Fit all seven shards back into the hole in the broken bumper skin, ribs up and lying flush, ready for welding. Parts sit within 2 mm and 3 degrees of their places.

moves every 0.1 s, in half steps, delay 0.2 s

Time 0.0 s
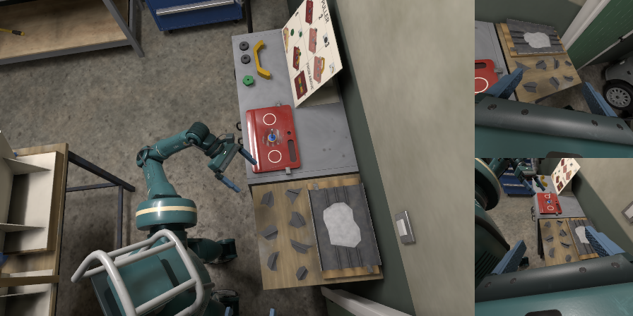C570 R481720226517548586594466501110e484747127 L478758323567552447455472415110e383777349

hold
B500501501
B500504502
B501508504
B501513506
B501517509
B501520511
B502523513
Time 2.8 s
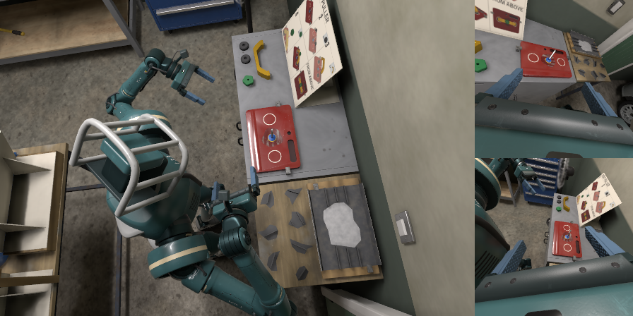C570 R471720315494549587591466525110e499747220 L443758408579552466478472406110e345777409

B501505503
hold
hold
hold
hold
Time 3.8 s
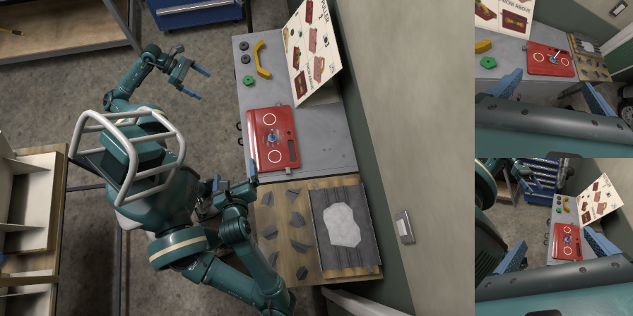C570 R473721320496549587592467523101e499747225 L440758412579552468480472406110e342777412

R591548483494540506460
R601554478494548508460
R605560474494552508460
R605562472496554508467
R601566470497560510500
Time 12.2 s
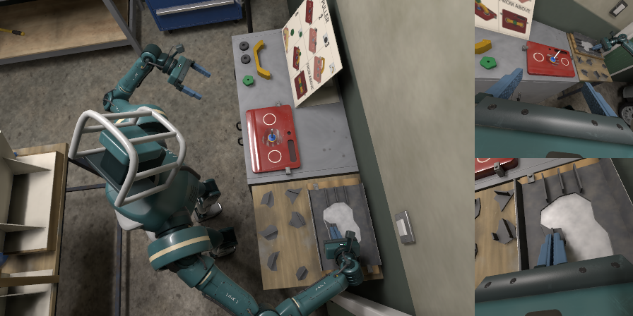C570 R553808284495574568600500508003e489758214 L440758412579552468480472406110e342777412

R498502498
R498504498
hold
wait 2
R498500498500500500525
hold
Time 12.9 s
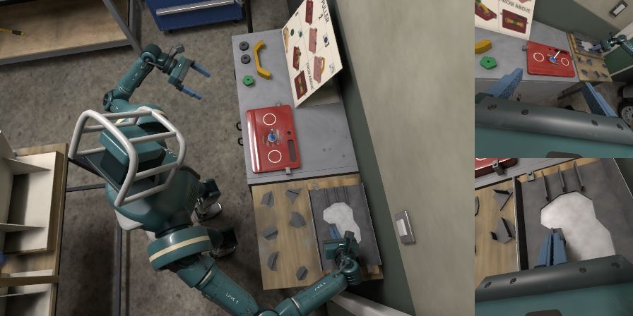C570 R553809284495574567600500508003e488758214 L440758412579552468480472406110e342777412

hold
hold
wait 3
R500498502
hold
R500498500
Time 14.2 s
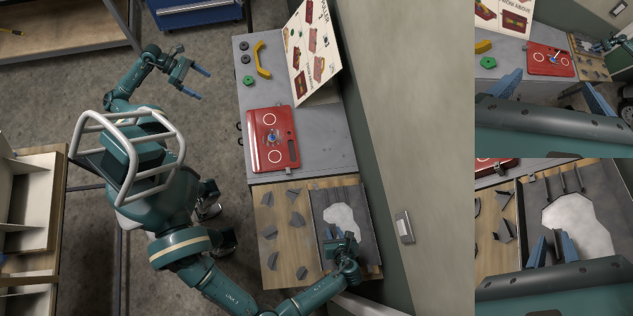C570 R553808284495574568600500508028e488758213 L440758412579552468480472406110e342777412

R444454469500512500500
R420480458500516500500
R407496455498518502500
R405500453498518502500
R405502453500518502500
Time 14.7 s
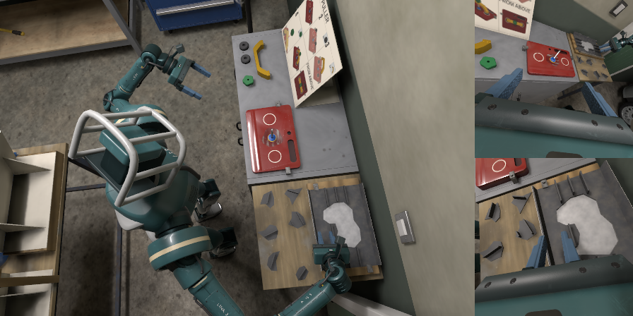C570 R541797277502574567600499498028e477749199 L440758412579552468480472406110e342778412

R405502453500520502500
R405502453500520502500
R407502453500518502500e407420481
R413504455498518502500
R422508460498516500500
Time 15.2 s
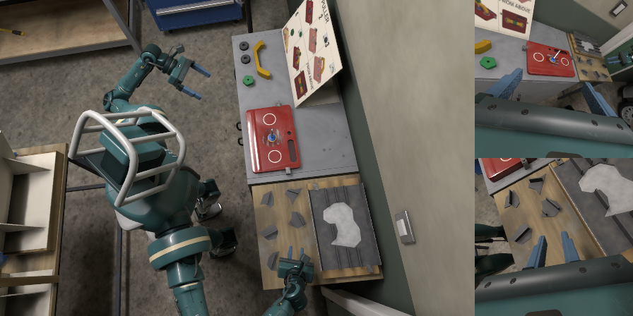C570 R515797264514575565598500479028e453726186 L440758412579552468480472406110e342777412

R438522469500512500500
R459530478500508502500
R479530487
R494526494
R500514500500500500500
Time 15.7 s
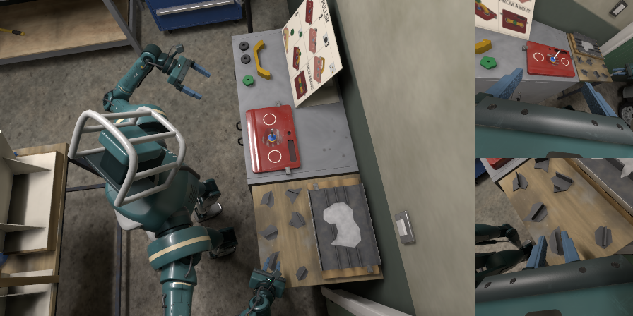C570 R497802254522576562594500466028e435714186 L440758412579552468480472406110e342778412

R500504500
hold
hold
R502514506
R505528512500502500500
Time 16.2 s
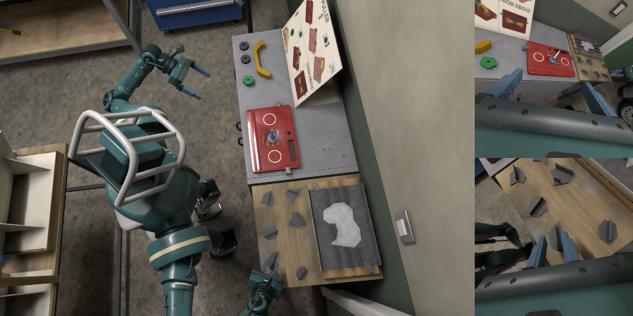C570 R496805254522576562594500466028e436715185 L440758412579552468480472406110e342777412

R507536514
R507536512
R504530506
R500520502
R500510502
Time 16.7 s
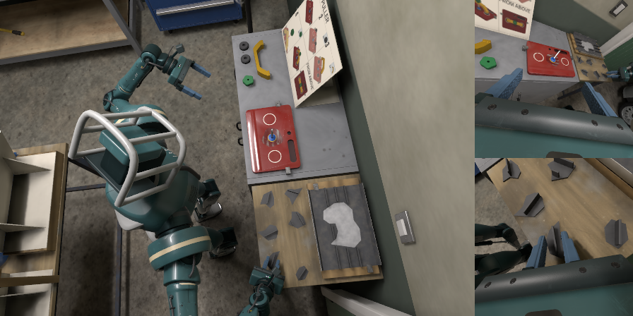C570 R497813257522576561594500465028e443720185 L440758412579552468480472406110e342777412

R500504500
hold
R500500500500500500472
hold
hold
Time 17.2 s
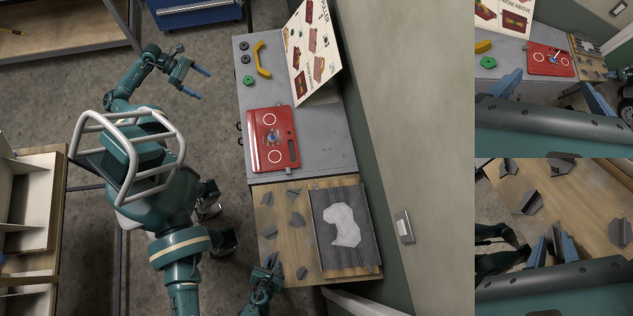C570 R497815257523576561594500465027e445721185 L440758412579552468480472406110e342777412

hold
hold
hold
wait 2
R500480500
R502458500
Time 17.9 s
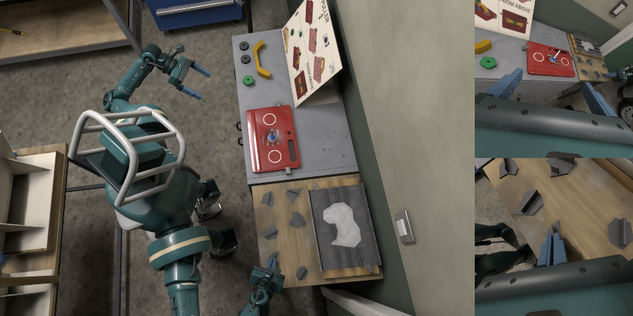C570 R497815257523576561594500465003e445721185 L440758412579552468480472406110e342777412

R506434502
R516422507500498500500
R547438517500492500500
R580466530500486500500
R598488537500482500500
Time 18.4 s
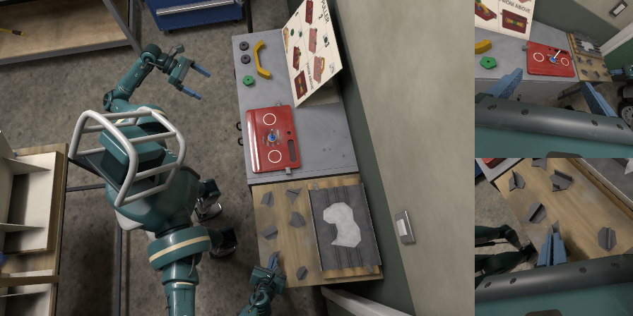C570 R499802257522576561594500466003e440715186 L440758412579552468480472406110e342777412

R604498538500482500500
R604500538500484498500
R604500538500484498500
R606500538500484498500
R606502538500484498500e588576561
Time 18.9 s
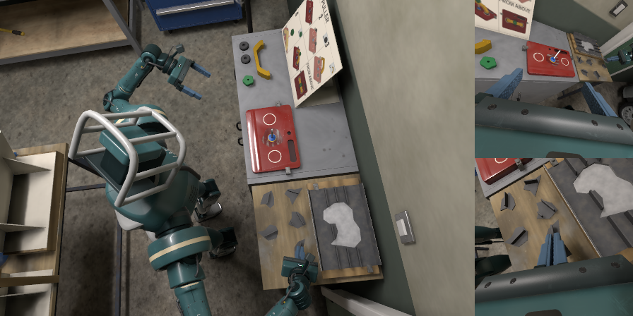C570 R524797267512576564598500481003e460733188 L440758412579552468480472406110e342777412

R606502536500484498500
R606500536500484498500
R602502536500484498500
R596504535500484498500
R578512528500488498500
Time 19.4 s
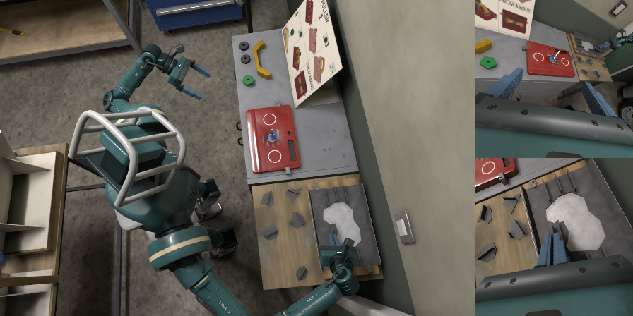C570 R553797277502575566600501497003e484754207 L440758412579552468480472406110e342778412

R559518521498492498500
R537522512498494498500
R516522503
R506514498
R502506498
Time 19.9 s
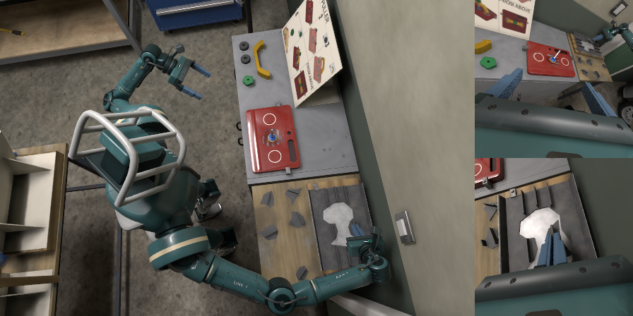C570 R571800285494575565600501508003e500756232 L440758412579552468480472406110e342778412

hold
hold
hold
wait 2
R497500518
R494502534
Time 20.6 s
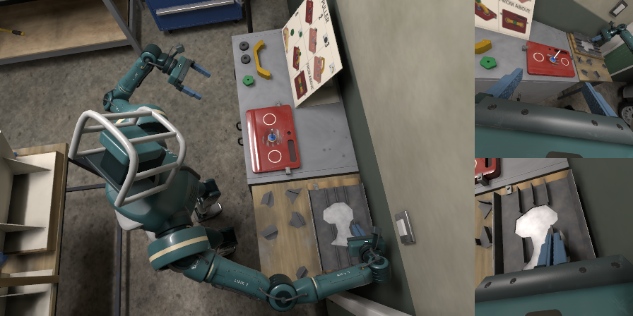C570 R571802285495576565600500508003e500756233 L440758412579552468480472406110e342778412

R494504536
R496506528502500500500
R497512514
R498516504
R500518500
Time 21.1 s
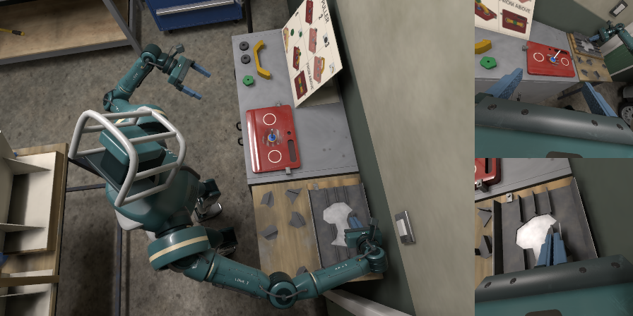C570 R570803292495575566600500508003e501757235 L440758412579552468480472406110e342778412

R502518500
R500518500
R500518500
R502512500
R502506502
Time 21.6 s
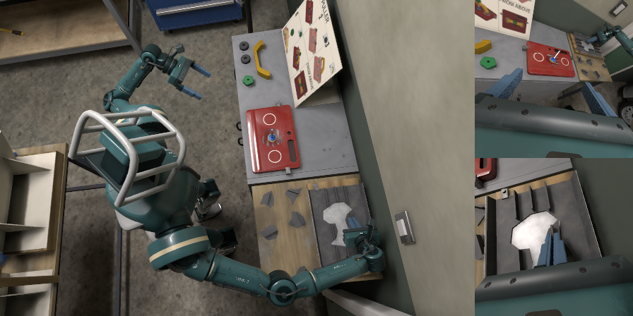C570 R570808292495575566600500508003e500759236 L440758412579552468480472406110e342778412

R502502502
R502502500
R502504500
hold
hold
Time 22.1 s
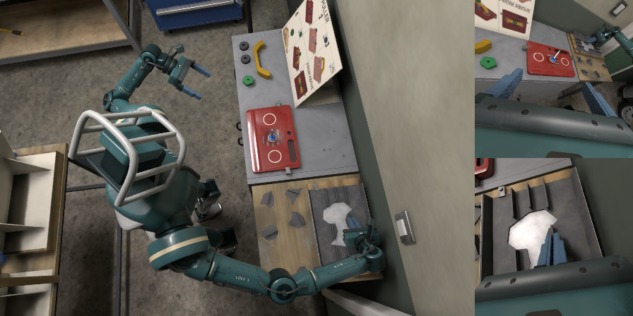C570 R571809292495575566600500508003e501760238 L440758412579552468480472406110e342778412

hold
hold
R502502500500500500525
R502500500
hold
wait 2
